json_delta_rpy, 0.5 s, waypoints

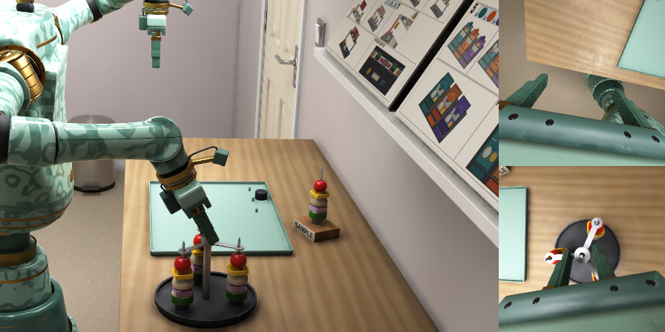R 436 -443 149, 44 10 -89, 23 -97 0, 35. L 348 342 302, 0 0 -100, 0 -100 0, 110. Base. Camera 312 -1795 771, 13 93 -34, 99 -12 5

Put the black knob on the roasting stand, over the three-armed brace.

{"right": {"position": {"x": 12.7, "y": 39.8, "z": 22.7}, "rotation": {"roll": -0.2, "pitch": -0.3, "yaw": 0.5}}, "left": {"position": {"x": 0.2, "y": 0.6, "z": -0.2}}}
